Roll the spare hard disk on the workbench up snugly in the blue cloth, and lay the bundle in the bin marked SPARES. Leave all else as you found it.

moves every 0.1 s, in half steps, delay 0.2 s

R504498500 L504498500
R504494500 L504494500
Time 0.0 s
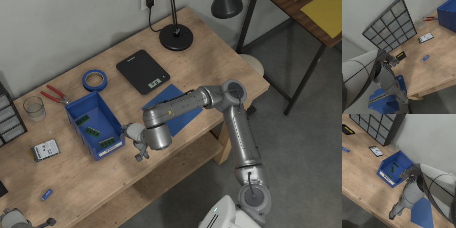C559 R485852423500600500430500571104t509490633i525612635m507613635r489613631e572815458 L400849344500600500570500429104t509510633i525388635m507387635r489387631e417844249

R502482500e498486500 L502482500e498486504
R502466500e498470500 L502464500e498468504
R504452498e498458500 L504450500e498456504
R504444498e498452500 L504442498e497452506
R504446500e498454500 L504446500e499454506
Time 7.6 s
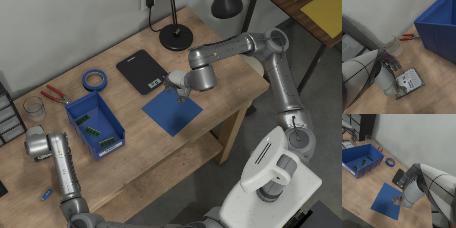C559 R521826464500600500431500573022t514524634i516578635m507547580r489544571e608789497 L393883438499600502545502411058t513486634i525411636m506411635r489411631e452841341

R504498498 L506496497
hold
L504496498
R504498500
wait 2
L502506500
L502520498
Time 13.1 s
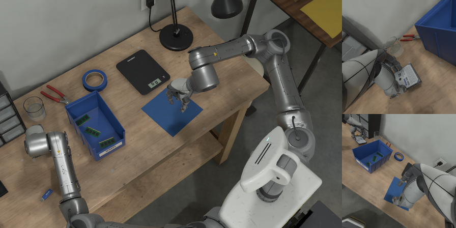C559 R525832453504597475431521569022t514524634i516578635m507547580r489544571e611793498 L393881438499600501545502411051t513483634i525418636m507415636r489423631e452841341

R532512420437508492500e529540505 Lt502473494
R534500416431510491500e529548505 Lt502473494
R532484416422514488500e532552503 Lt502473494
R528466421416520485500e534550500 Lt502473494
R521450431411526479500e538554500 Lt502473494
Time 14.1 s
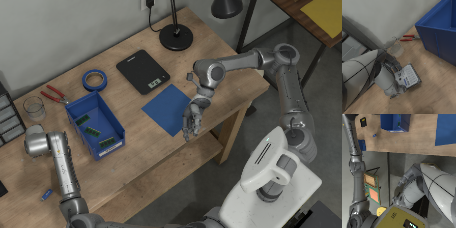C559 R534813419488493401466594498022t514524634i516578635m507547580r489544571e629814498 L393881438499600502545502411051t513483634i525418636m507415636r489423631e452841341

R451432593391550457500e551554485 Lt502473494
R441440627393552461500e541550484 Lt502473494
R432444656398556466500e531546485 Lt502473494
R430456678400558470500e519544486 Lt502473494
R437478689404558468500e511544487 Lt502473494
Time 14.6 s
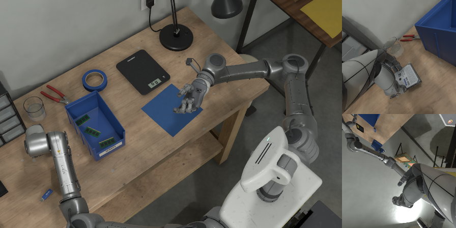C559 R518793447439435455481568429022t514524634i516578635m507547580r489544572e640825495 L393881438499600501545502411051t513483634i525418636m507415636r489423631e452841341

R449512692406554463500e509542487 Lt502473494
R465548685407550459500e507540487 Lt502473494
R479582663409544455500e507540487 Lt502473494
R490612634411536453500e505542487 Lt502473494
R502632602414528449500 Lt502473494
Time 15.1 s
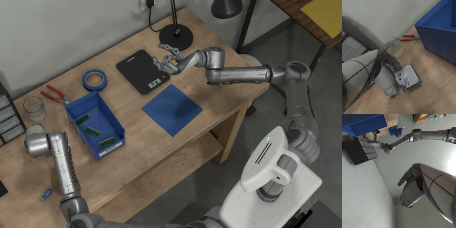C559 R504800497416459536457510410022t514524634i516578635m507547580r489544572e644832493 L393881438499600501545502411051t513483634i525418636m507415636r489423631e452841341

R516644573420520444500e507524489 Lt502473494
R534646555425516437500e512500497 Lt502473494
R556638540435512430500e519472504 Lt502473494
R581620528444508427500e525448509 Lt502473494
R602598516452506427500e527432511 Lt502473494
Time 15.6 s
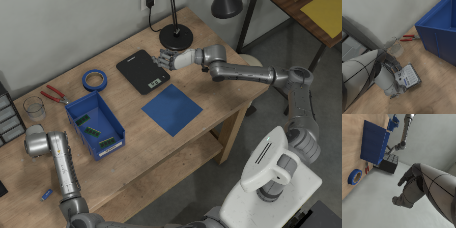C559 R510839518423536553438481424022t514524634i516578635m507547580r489544572e648834491 L393881438499600501545502411051t513483634i525418636m507415636r489423631e452841341

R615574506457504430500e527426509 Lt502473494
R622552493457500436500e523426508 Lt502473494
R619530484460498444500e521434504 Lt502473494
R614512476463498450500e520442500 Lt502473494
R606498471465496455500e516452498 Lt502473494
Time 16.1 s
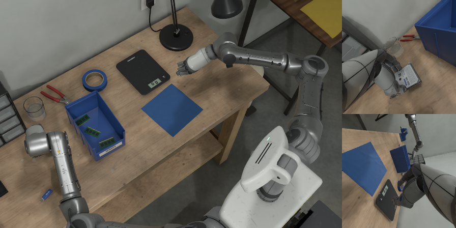C559 R540860518461587531429492430022t514524634i516578635m507547580r489544572e658817492 L393881438499600501545502411051t513483634i525418636m507415636r489423631e452841341

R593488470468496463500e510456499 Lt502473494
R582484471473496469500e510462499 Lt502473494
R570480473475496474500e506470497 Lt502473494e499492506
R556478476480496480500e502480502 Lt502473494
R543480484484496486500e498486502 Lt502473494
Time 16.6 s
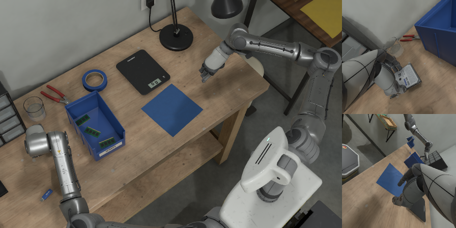C559 R564859510489599506429496429022t514524634i516578635m507547580r489544572e664805490 L393881438499600501545501411051t513483634i525418636m507415636r489423631e452841341

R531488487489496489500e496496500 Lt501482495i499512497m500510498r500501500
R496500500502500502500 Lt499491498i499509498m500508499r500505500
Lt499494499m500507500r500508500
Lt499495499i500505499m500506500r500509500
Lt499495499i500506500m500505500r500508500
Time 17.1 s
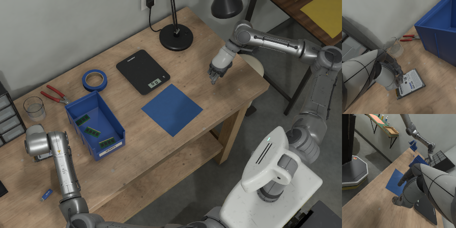C559 R568857508494600500430496428022t514524634i516578635m507547580r489544572e665803490 L393881438499600501545502411001t519453628i523440632m506431633r489428631e452840340

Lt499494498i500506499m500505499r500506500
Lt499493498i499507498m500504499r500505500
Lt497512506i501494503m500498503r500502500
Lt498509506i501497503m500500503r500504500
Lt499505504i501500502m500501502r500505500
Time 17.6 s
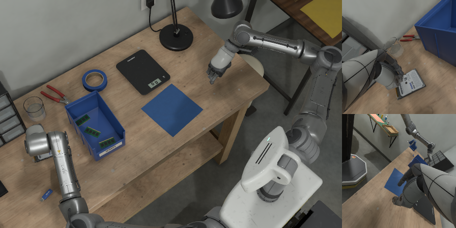C559 R568857508493600501430496428022t514524634i516578635m507547580r489544572e665803490 L393881438499600501545502411000t518454631i524440634m507437633r489438631e452840340

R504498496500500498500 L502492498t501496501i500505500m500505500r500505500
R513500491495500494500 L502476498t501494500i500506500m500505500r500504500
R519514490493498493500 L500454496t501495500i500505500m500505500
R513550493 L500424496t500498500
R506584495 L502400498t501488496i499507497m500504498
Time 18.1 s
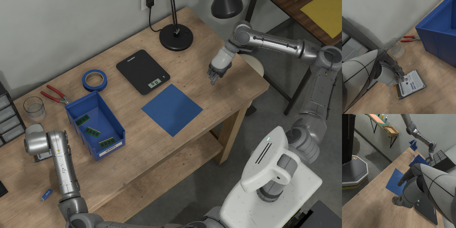C559 R571858507497600498431496428022t514524634i516578635m507547580r489544572e665803490 L393877438499600501545502411000t517455635i525443636m507442636r489444632e451838340

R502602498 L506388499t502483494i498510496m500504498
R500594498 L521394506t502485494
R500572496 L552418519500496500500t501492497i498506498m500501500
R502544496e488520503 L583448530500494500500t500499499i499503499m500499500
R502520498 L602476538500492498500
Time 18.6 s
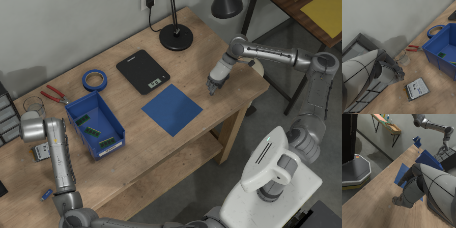C559 R571881507497600497431496428022t514524634i516578635m507547580r489544572e663814490 L398852440499600502546502411000t518452634i525443636m507444635r489444632e448828341

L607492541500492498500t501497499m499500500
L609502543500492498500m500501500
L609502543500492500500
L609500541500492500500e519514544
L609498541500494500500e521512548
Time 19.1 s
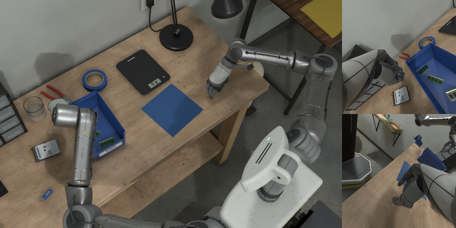C559 R571884507497600497431496428022t514524634i516578635m507547580r489544572e663815490 L425849451499600502553502415000t518454634i525444636m507444635r489444632e451833347

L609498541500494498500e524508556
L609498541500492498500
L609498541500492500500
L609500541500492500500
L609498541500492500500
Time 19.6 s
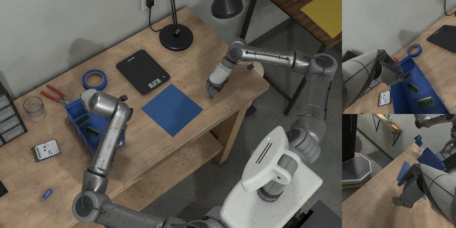C559 R571884507497600497431496428022t514524634i516578635m507547580r489544572e663815490 L452849463499600502559502419000t518454634i525444636m507444635r489444632e457836361

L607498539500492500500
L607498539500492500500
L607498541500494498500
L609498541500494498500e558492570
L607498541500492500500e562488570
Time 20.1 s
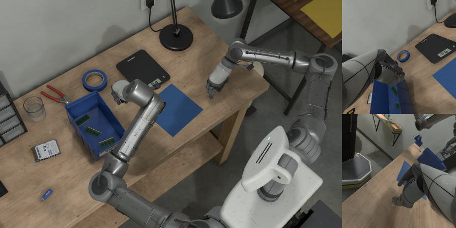C559 R571883507497600497431496428022t514524634i516578635m507547580r489544572e663815490 L480849475499600502564502423000t518454634i525444636m507444635r489444632e469838379

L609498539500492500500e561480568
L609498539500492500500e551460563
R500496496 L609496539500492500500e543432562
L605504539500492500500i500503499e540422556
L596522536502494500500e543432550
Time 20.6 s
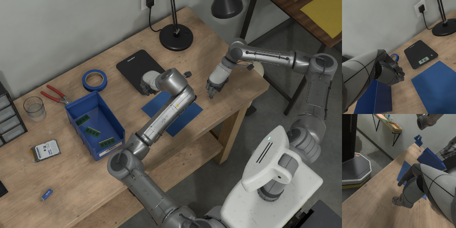C559 R571884507497600497431496428022t514524634i516578635m507547580r489544572e663815490 L508849486498600501570502428000t518454634i525444636m507444635r489444632e483830395

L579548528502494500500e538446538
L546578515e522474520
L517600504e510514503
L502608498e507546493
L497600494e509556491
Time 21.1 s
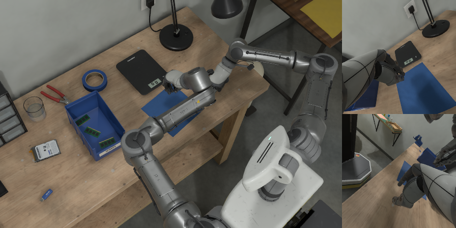C559 R571883507497600497431496428022t514524634i516578635m507547580r489544572e663815490 L524865494497600501573503432000t518454634i526444636m507444635r489444632e490820403

L498576496e509544493
L500548496
L502522496
hold
hold
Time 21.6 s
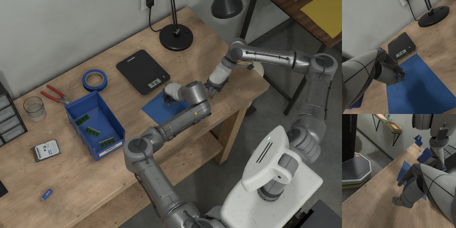C559 R571883507497600497431496428022t514524634i516578635m507547580r489544572e663815490 L524882493498600501573502431000t518454634i526444636m507444635r489444632e491829402

hold
hold
L500498496
R498498496 L497498494
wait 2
R500496496
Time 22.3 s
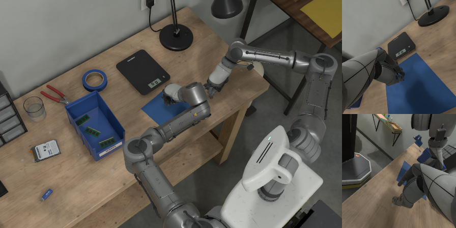C559 R571883507497600497431496428022t514524634i516578635m507547580r489544572e663815490 L524882493498600501573502431000t518454634i526444636m507444635r489444632e491829401

hold
L500492498t500498499i499501499m500499500r500499500
L500478498t499509500i501491501m500489501r499489501
L500458496t496525501i502478502m500481502r500475501
L500430496t495532500i500470500m500471500r500472500
L495408494r500483499e493450511
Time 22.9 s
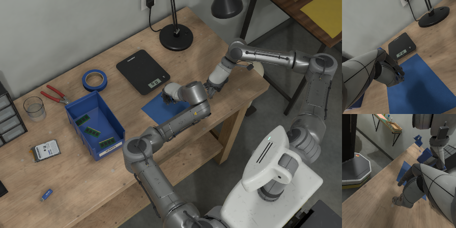C559 R571883507497600497431496428022t514524634i516578635m507547580r489544572e663815490 L524878493498600502573502431015t516464635i527433637m507433636r488432633e490827401

L485396491i498489498r500490499e482440504
L468400483500502500500
L441418472498504500500t500501500
L418442464498508498500t500499500
L401472458498508498500t500499500
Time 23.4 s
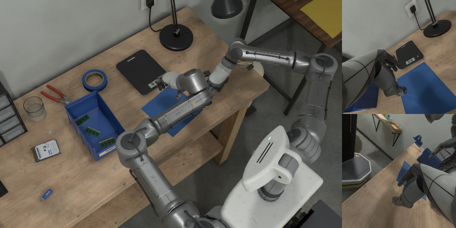C559 R571883507497600497431496428022t514524634i516578635m507547580r489544572e663815490 L518855490498600502572503430060t512487634i525412635m507412635r489411632e483815399

L397490456500508500500e427496435
L397496454500508500500e431494433
L397498454500508500500
L397498454500508500500
L397498454500508500500
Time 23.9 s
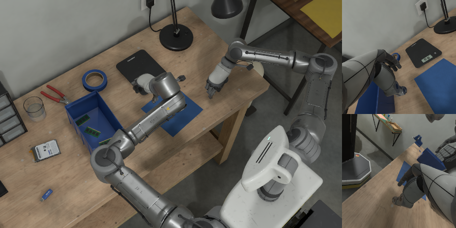C559 R571883506497600497431496428022t514524634i516578635m507547580r489544572e663815490 L492851479499600502566502425059t512487634i525411635m507412635r489411632e464814382

L397498454500508500500
L397500454500508500500e456494428
L397498454500508500500e460490428
L397498454500508500500e467494433
L397498454500508500500e471492431
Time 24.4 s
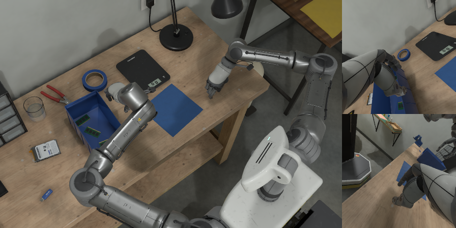C559 R571883506497600497431496428022t514524634i516578635m507547580r489544572e663815490 L465851468499600501560502420059t512487634i525411635m507412635r489411632e452813362

L395498455500508500500e475490436
L397498454500508500500
L397498454500508500500
L397498454500508500500
L397498454502508500500
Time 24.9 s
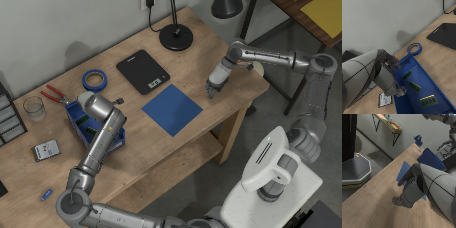C559 R571883506497600497431496428022t514524634i516578635m507547580r489544572e663815490 L439851457499600501554501416059t512487634i525411635m507412635r489411632e446811345

L397496454502508500500
L397498452500508500500
L397500454500508500500
L399508456500508502500e499496486
L405526458500508502500e499500494
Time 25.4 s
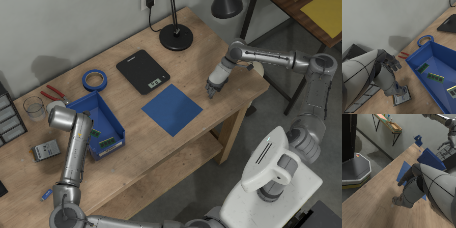C559 R571883506497600497431496428022t514524634i516578635m507547580r489544572e663815490 L412851445500600501547501412059t512487634i525411635m507412635r489411632e444809335

L418548462500506502500
L443576474502504500500
L468596485
L487604491
L500594496500500502500
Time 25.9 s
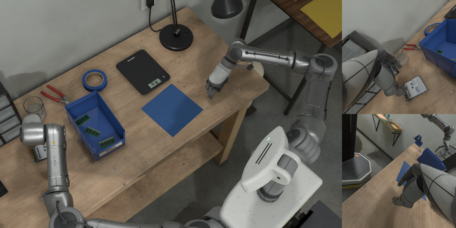C559 R571883506497600497431496428022t514524634i516578635m507547580r489544572e663815490 L394866438500600502542502409059t512487634i525411635m507412635r489411632e444815334

L504570498
L504544498
L502518498
hold
L502498498
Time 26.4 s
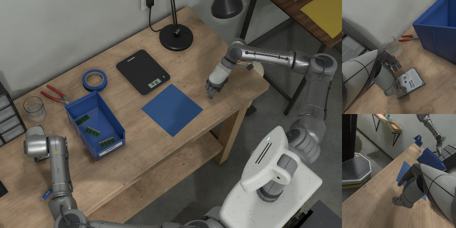C559 R571883506497600497431496428022t514524634i516578635m507547580r489544572e663815490 L393883437499600502542502409059t512487634i525411635m507412635r489411632e446823335

hold
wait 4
L504512498
L506526499
L506536499498500500500
L504532500
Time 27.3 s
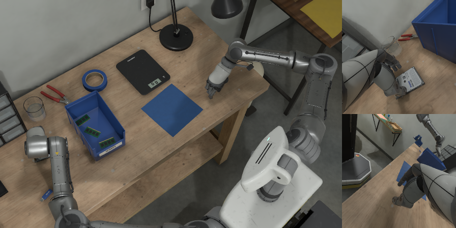C559 R571883506497600497431496428022t514524634i516578635m507547580r489544572e663815490 L394886437499600502542502409059t512487634i525411635m507412635r489411632e446825336

L502524498
L502516498
L502508498
hold
hold
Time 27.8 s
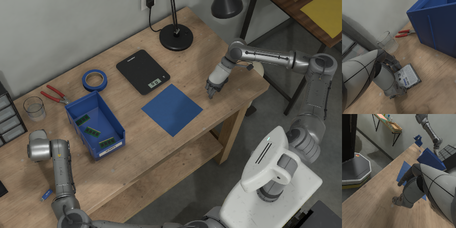C559 R571883506497600497431496428022t514524634i516578635m507547580r489544572e663815490 L394891438499600501542501409059t512487634i525411635m507412635r489411632e447828337

hold
Lt501497500i500504500m500503500r500504500
Lt501495500i500505500m500505500r500505500
Li500505500r500505500
Li500505500m500505500r500505500
Lt501496500i500505500m499500500r500505500
